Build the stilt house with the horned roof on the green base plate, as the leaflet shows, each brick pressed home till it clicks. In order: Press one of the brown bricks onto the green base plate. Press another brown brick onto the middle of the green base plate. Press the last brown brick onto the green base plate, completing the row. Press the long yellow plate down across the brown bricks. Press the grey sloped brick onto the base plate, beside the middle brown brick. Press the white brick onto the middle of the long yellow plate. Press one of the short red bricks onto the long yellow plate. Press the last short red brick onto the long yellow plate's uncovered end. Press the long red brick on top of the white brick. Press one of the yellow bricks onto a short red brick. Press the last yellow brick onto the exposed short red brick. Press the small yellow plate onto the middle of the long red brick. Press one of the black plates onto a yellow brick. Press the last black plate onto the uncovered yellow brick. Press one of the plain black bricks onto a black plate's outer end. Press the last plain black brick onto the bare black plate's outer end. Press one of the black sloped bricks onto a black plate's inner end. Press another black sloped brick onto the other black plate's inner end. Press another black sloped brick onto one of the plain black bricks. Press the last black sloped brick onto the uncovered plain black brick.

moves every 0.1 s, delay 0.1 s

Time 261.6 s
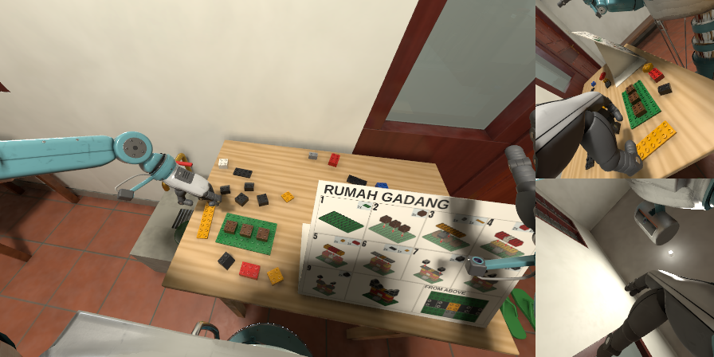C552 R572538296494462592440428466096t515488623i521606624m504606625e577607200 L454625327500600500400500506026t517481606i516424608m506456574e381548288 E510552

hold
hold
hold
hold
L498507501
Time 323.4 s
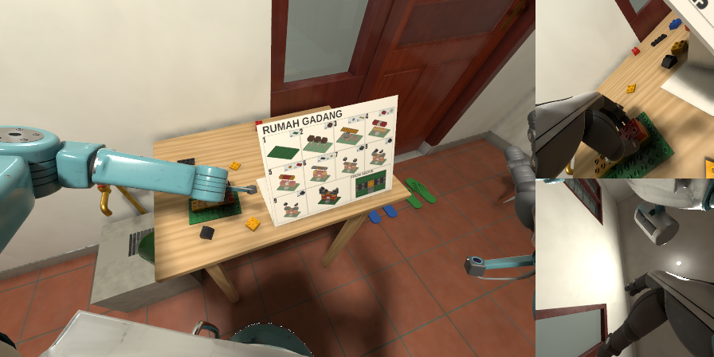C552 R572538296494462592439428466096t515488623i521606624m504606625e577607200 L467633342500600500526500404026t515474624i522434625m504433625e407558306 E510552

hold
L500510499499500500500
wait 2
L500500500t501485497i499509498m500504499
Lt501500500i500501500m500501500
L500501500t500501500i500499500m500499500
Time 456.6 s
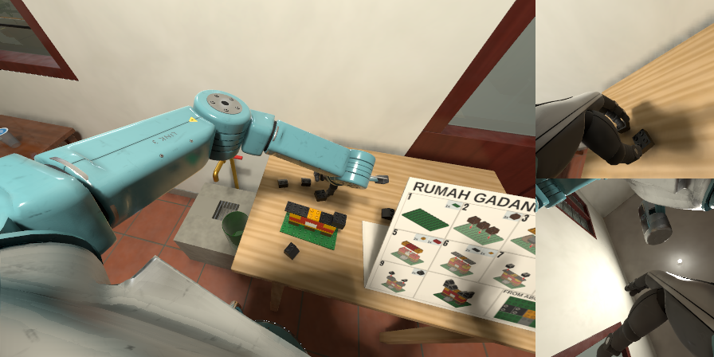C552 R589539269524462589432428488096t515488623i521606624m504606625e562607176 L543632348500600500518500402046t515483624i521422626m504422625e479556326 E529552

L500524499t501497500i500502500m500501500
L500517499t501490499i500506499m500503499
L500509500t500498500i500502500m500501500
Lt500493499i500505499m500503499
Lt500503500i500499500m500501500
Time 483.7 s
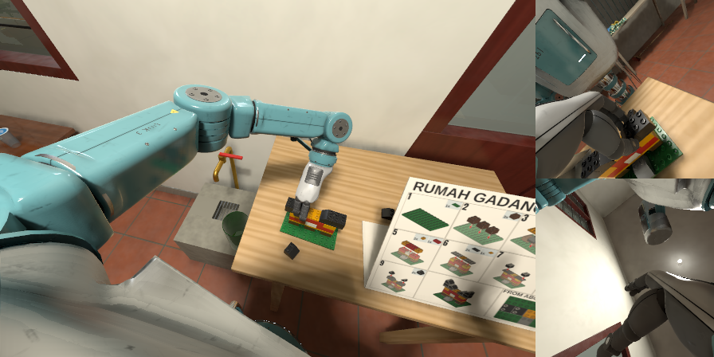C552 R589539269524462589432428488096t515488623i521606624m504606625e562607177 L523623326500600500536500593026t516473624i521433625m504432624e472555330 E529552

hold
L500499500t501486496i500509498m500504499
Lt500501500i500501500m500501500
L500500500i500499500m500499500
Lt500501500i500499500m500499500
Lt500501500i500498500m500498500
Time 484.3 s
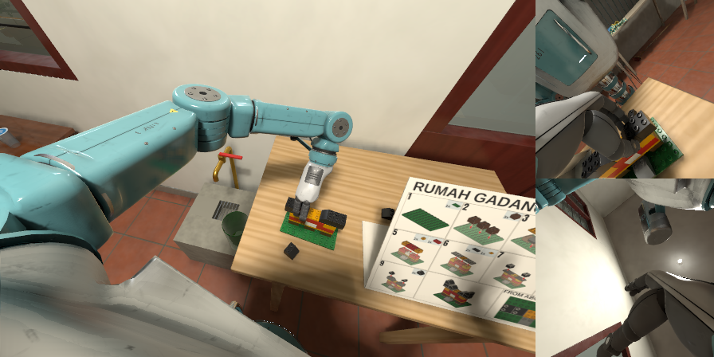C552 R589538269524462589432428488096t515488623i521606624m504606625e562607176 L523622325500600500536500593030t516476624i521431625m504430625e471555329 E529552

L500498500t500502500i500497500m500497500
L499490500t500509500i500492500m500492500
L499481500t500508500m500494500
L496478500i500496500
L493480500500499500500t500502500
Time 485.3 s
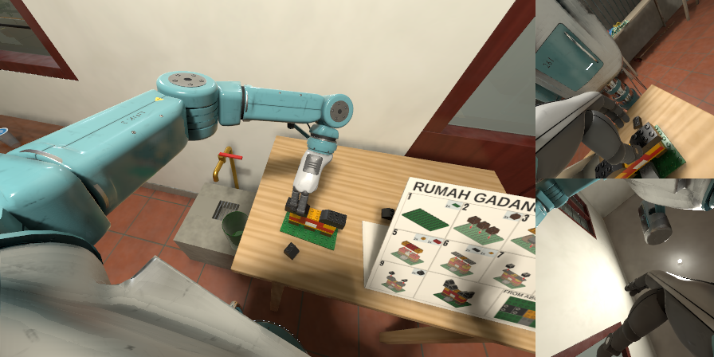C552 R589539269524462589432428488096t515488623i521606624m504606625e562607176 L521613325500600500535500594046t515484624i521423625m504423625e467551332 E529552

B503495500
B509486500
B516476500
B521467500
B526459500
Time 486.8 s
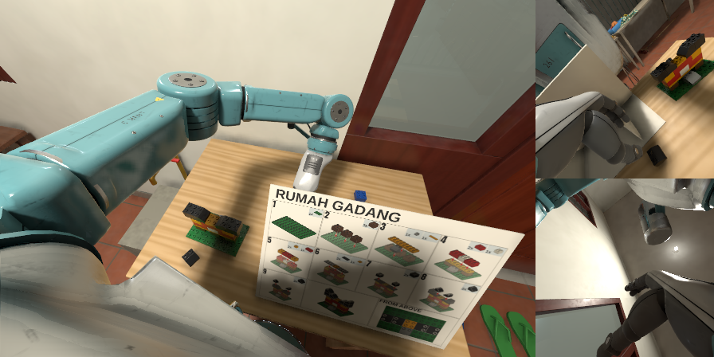C552 R588539269524462589432428488096t515488623i521606624m504606625e562607176 L520613325500600500535500594046t515484624i521423625m504423625e466551332 E529552

B506490500
hold
hold
hold
hold
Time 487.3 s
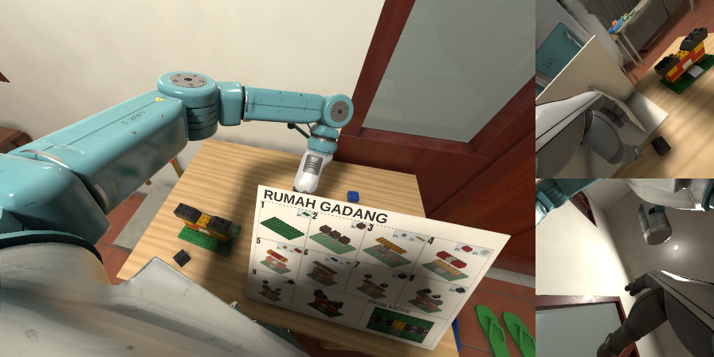C552 R589538269524462589432428488096t515488623i521606624m504606625e563607176 L521613325500600500535500594046t515484624i521423625m504423625e467551332 E529552

hold
hold
L499502500
L497511502
L495521503500499500500
L495526503
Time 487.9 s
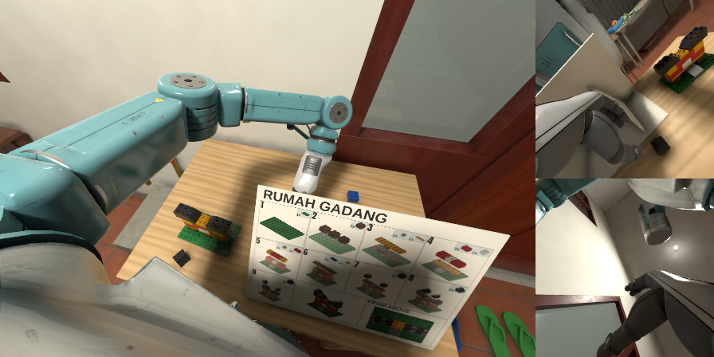C552 R589539269524462589432428488096t515488623i521606624m504606625e562607176 L520615325500600500535500594046t515484624i521423625m504423625e466552332 E529552

L496526502
L498517500
L500507500
hold
hold
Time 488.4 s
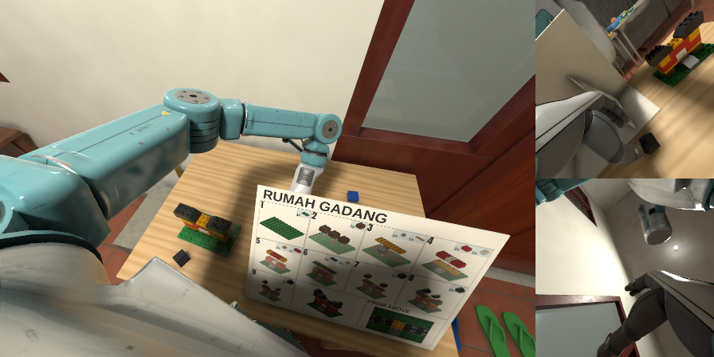C552 R589539269524462589432428488096t515488623i521606624m504606625e562607176 L519625326500600500534500594046t515484624i521423625m504423625e466557330 E529552

L500513500500499500500
L500527501
L500533501e510514492
L501531500t500497500i500503500m500502500
L501524500t500496500i500502500m500501500
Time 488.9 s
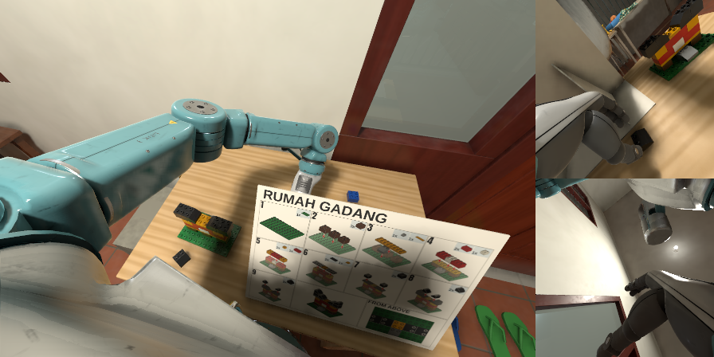C552 R589539269524462589432428488096t515488623i521606624m504606625e562607176 L519634326500600499533501594046t515484624i521423625m504423625e469561328 E529552

L500517500t500490499i500506499m500503500
L500508500t500499500i500501500m500500501
Lt500493499i500505499m500503500
Lt500502500i500499500m500501500
Lt500500501i500501501m500503500
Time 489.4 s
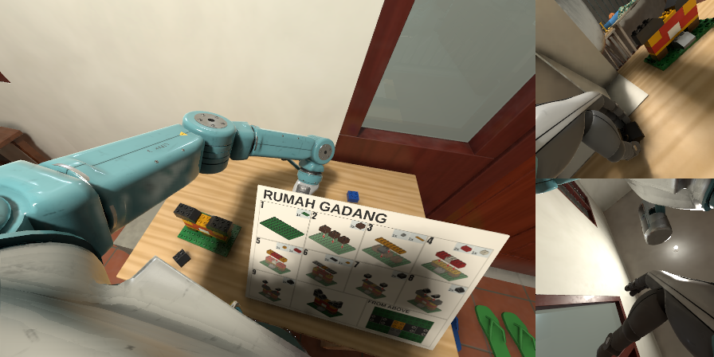C552 R589539269524462589432428488096t515488623i521606624m504606625e562607176 L519642326500600500533500594034t516476624i521429625m504426625e472565326 E529552

Lt499498501i500503501m500505500
Lm500505500
Lt500495500i500506500m500505500
Lt500496499i500503499m500501500
Lt501489497i500507498m500502499
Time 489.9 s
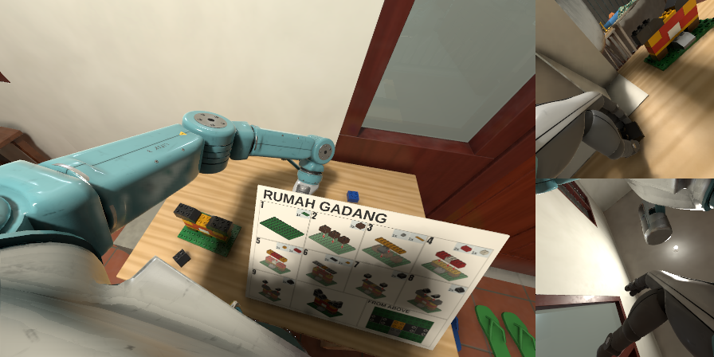C552 R589539269524462589432428488096t515488623i521606624m504606625e562607176 L519642326500600500533500594029t515476625i521432626m504431626e472565326 E529552

Lt502482495i499511497m500504498
Lm500505498
Lt502483495i499512497m500506498
hold
hold
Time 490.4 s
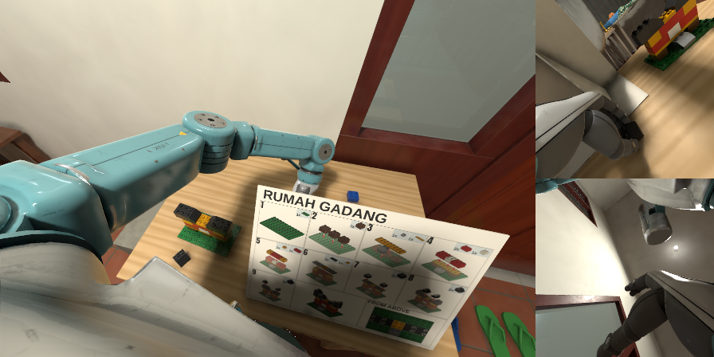C552 R589539269524462589432428488096t515488623i521606624m504606625e562607176 L519642326500600500533500594027t515473624i521432625m504431625e472565326 E529552

L498488504t502476492i500517494m500508497
L496475509t502475491i500518494
L489467516t502473491i499519494m501509497
L480464521500501500500
L471464520e470476515
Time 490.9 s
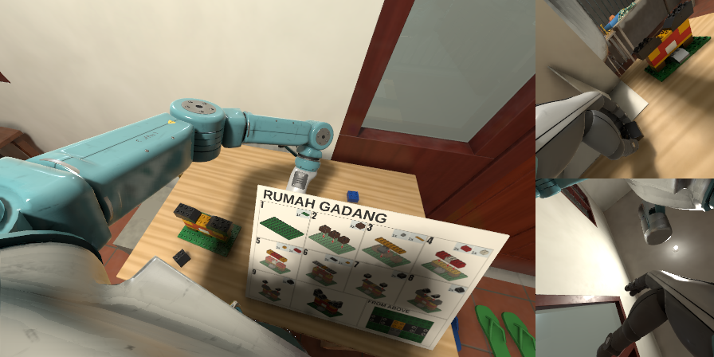C552 R589539269524462589432428488096t515488623i521606624m504606625e562607176 L515631331500600500534500594026t515473624i521433625m504432625e468561329 E529552

L465467514
L459472507
L455476500
L453481493500501501500
L453486486e451488498
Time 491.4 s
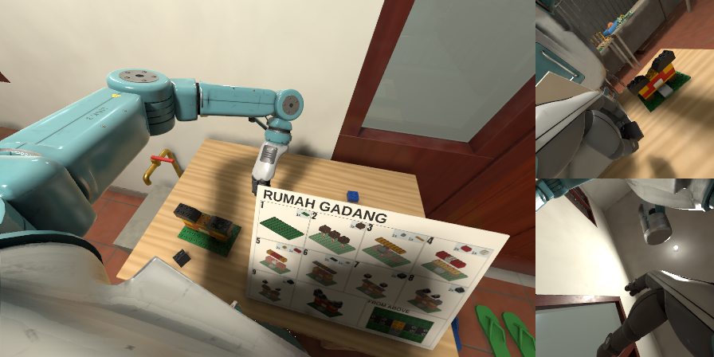C552 R589539269524462589432428488096t515488623i521606624m504606625e562607176 L495615336501600500534499594026t514473624i521433625m505432625e446551335 E529552

L456490479e452490494
L459495472e455494491
L467500464e461498489
L476504459e471501490
L488508463
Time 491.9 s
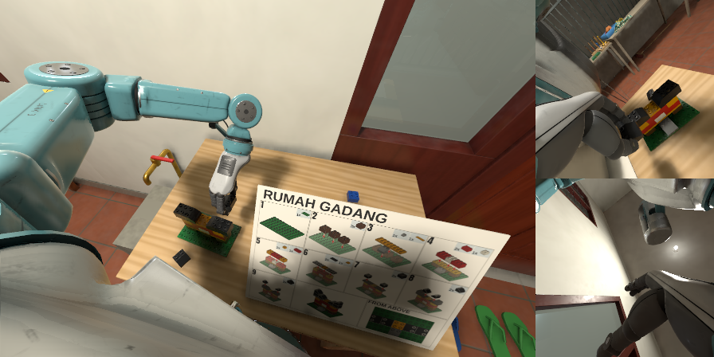C552 R589538269524462589432428488096t515488623i521606624m504606625e562607176 L474612321500600501535499594026t514473624i521433625m505432625e421546331 E529552

L498511472
L502508485499500500500
L501503494
hold
hold
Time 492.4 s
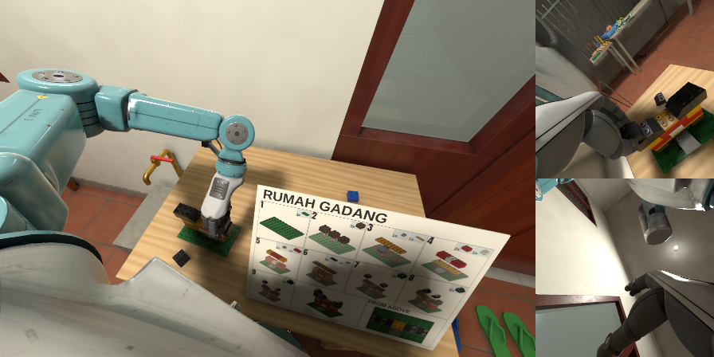C552 R588538269524462589432428488096t515488623i521606624m504606625e562607176 L472615311500600500535500594026t514473624i521433625m505432625e417548329 E529552

L501501501499499500500t504473490m500509497
L502503501500498500500
hold
hold
hold
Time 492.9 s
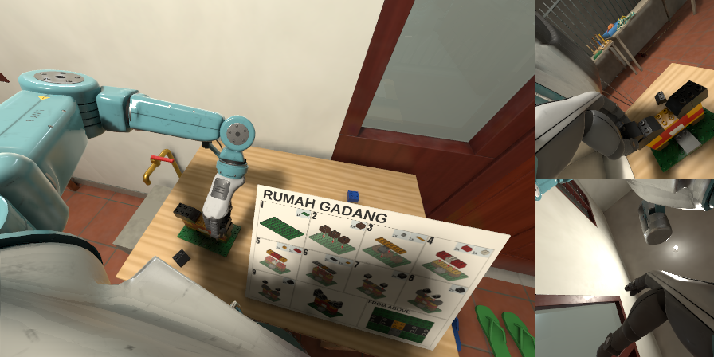C552 R588538269524462589432428488096t515488623i521606624m504606625e562607176 L473616311500600500533500594026t515473624i521432625m504432625e418549329 E529552

hold
hold
L499500500
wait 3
L500500500500501500500
L500500500500503500500
hold
hold
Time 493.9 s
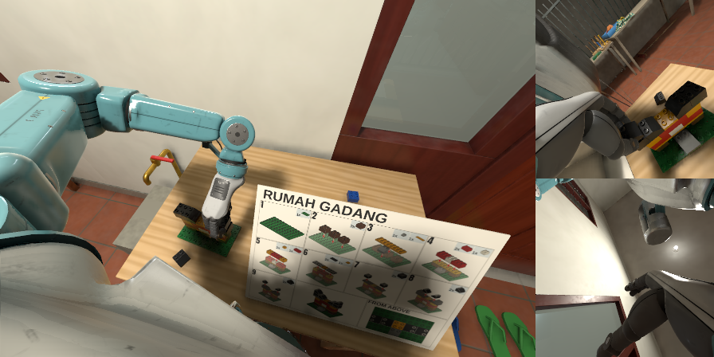C552 R588538269524462589432428488096t515488623i521606624m504606625e562607176 L472616311500600500535500594026t515473624i521432625m504432625e418549329 E529552

hold
L500502500
L500504500
L500506500
L500508500
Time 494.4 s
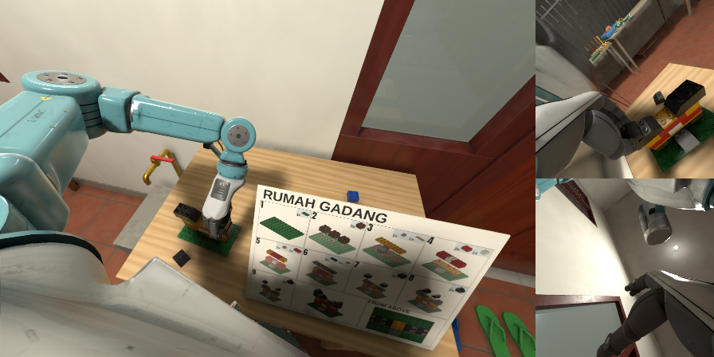C552 R588538269524462589432428488096t515488623i521606624m504606625e562607176 L472617311500600500536500593026t515473624i521432625m504432625e418549329 E529552

L500508500
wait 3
L500508500
hold
hold
L500504500
L500498500
L501497500
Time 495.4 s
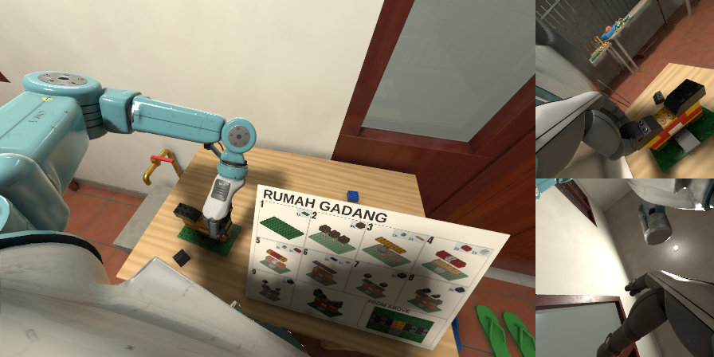C552 R589538269524462589432428488096t515488623i521606624m504606625e562607177 L472617312500600500536500593026t515473624i521433625m504432624e418549330 E529552

L502499499
L502501499
L500502501
L499502502
hold
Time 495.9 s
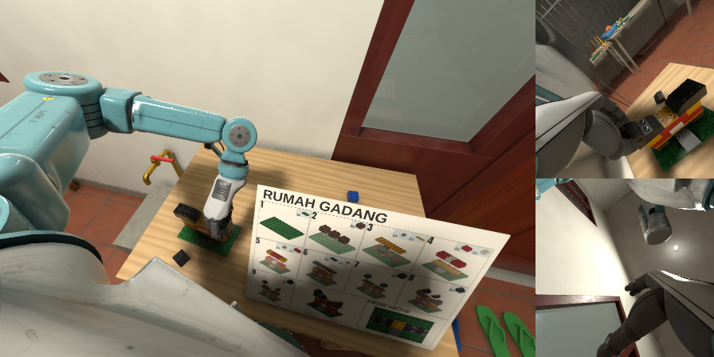C552 R588538269524462589432428488096t515488623i521606624m504606625e562607176 L473617311500600500536500593026t515473624i521432625m504432625e419549330 E529552

L498502500
hold
L498501499
hold
L500501498
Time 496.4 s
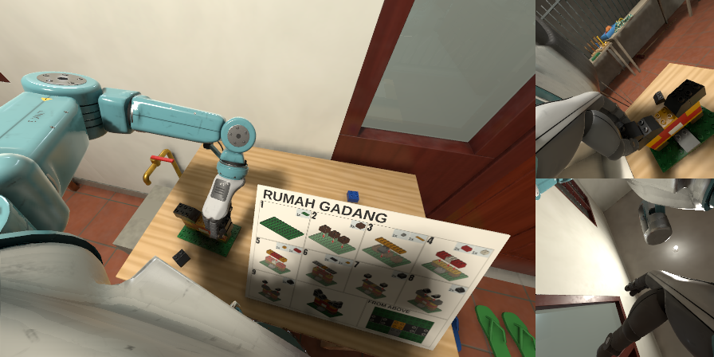C552 R588538269524462589432428488096t515488623i521606624m504606625e562607176 L472617311500600500536500593026t515473624i520433625m504432625e418549329 E529552

L501501498
L501502499
L500501501
hold
hold
hold
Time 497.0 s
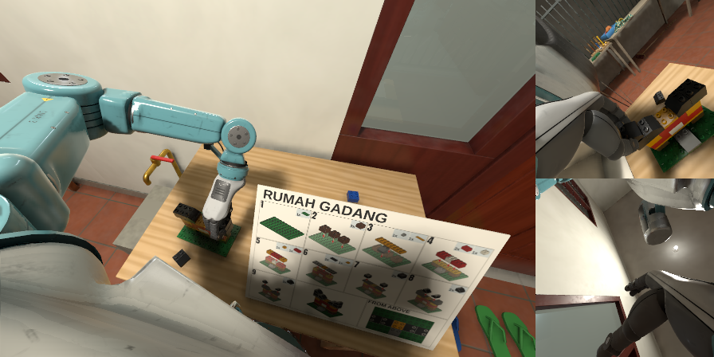C552 R588538269524462589432428488096t515488623i521606624m504606625e562607176 L473617311500600500536500593026t515473624i521432625m504432625e418549329 E529552

L500502501
L500505501
L500506500
L500506500
L500506501
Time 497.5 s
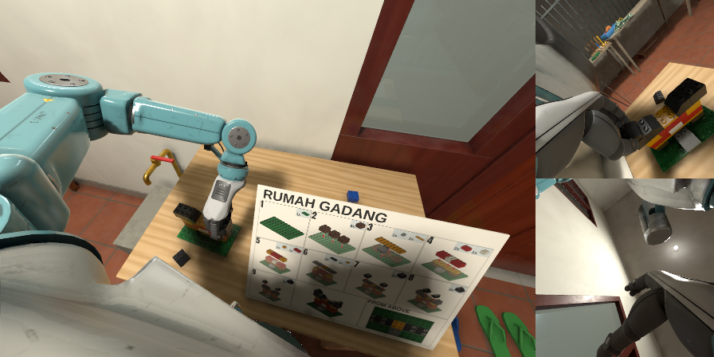C552 R588538269524462589432428488096t515488623i521606624m504606625e562607176 L473618311500600500536500593026t515473624i521433625m504432625e418550330 E529552

L500506501
hold
L500507500
hold
hold
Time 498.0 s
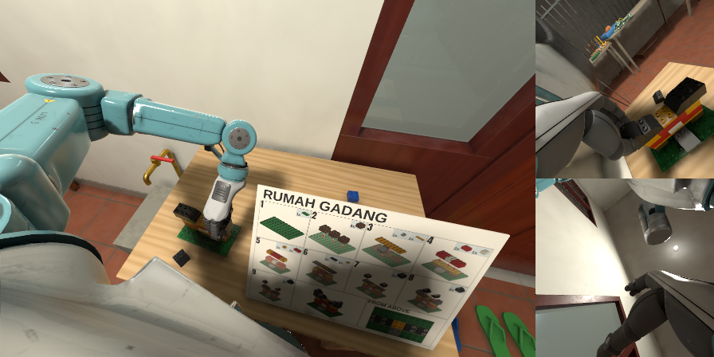C552 R588538269524462589432428488096t515488623i521606624m504606625e562607177 L473618311500600500536500593026t515473624i521433625m504432624e418550330 E529552

L500499501t502479494i500514496m500506498
L500498501t501493499i500505499m500502500
L500498500t500501500i500499500m500499500
hold
Lt500501500i500498500m500498500
L500497500t500501500i500498500m500498500
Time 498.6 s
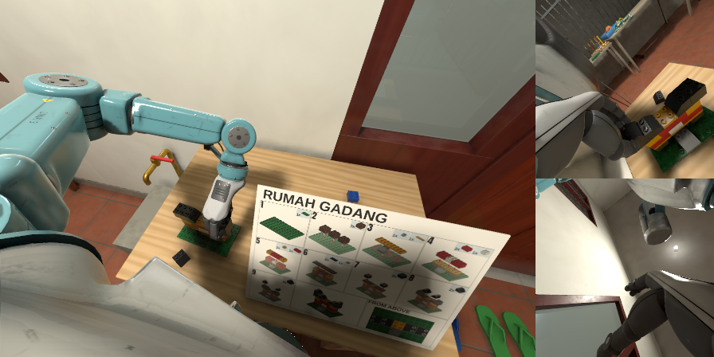C552 R588538269524462589432428488096t515488623i521606624m504606625e562607176 L472617311500600500536500593030t515476624i521431625m504430625e418550329 E529552

L496487499500502500500t500506500i500494500m500494500
L490478496500504500500t500508500i500493500m500493500
L475480490500507500500m500495500
L461487485500510500500
L453497482499512500500
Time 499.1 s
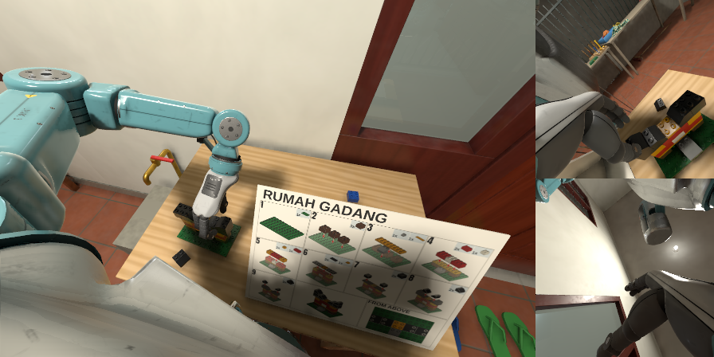C552 R588538269524462589432428488096t515488623i521606624m504606625e562607176 L467610309500600500541500591044t515483624i521424625m504424625e413547328 E529552

L452507481499512501500
L456518482500512501500
L462526485500512501500
L474531490500510500500
L486530495500508500500
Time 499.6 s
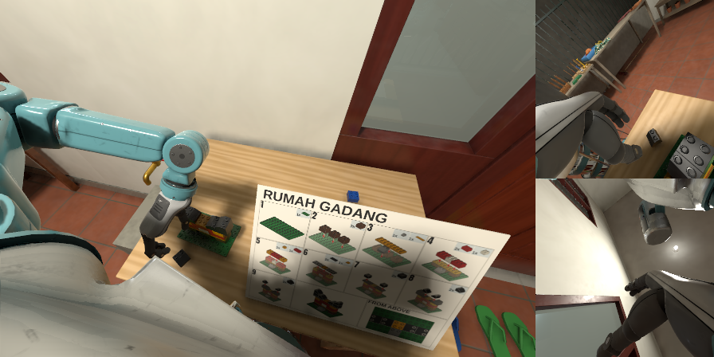C552 R589538269524462589432428488096t515488623i521606624m504606625e562607176 L443617299500600500562500579046t515484624i521423625m504423625e395547315 E529552

L495519498500505500500
L499507499
hold
hold
hold
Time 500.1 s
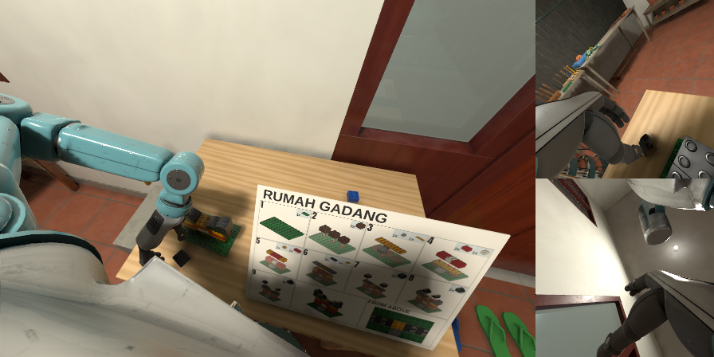C552 R588538269524462589432428488096t515488623i521606624m504606625e562607176 L440624299500600500566500575046t515484624i521423625m504423625e396548315 E529552

hold
hold
L501500501
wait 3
L500514499e506503504
L501528499500499501500
L501533500
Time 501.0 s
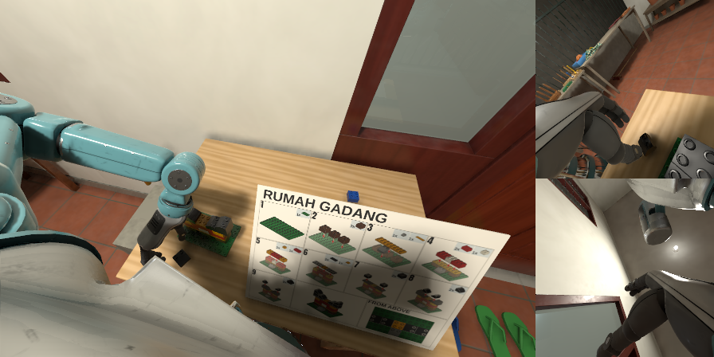C552 R588538269524462589432428488096t515488623i521606624m504606625e562607176 L441626299500600500566500575046t515484624i521423625m504423625e397549316 E529552

L500532500t500496500i500503500m500502500
L500525500i500502500m500501500
L500517500t501490499i500506499m500503500
L500509500t500499500i500501500m500500501
Lt500494499i500505499m500503500
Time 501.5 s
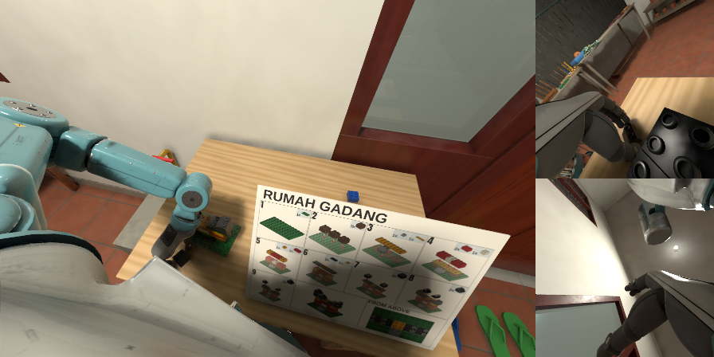C552 R589538269524462589432428488096t515488623i521606624m504606625e562607176 L441641299499600500566501576039t515479624i521426625m504425625e402555319 E529552

Lt499503500i500499500m500501500
Lt500500501i500501501m500503500
Lt500498501i500503501m500505500
hold
Lt500495500i500506500m500505500
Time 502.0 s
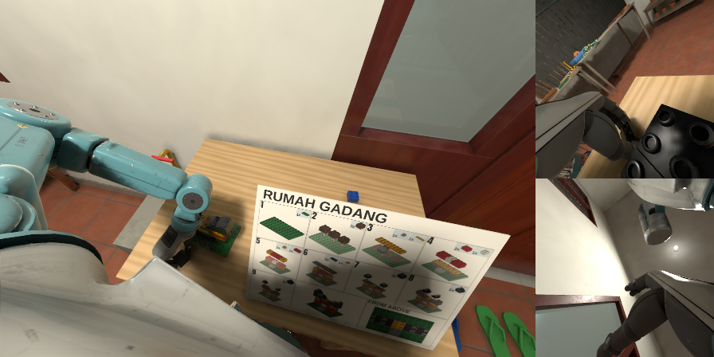C552 R588538269524462589432428488096t515488623i521606624m504606625e562607176 L441642299499600500566500576032t515476625i521430626m504430625e402556319 E529552

Lt500496499i500503499m500501500
Lt501489497i500507498m500502499
Lt501482495i500511497m500504498
Lt501482495m500505498
Lt501482495i499512497m500506498
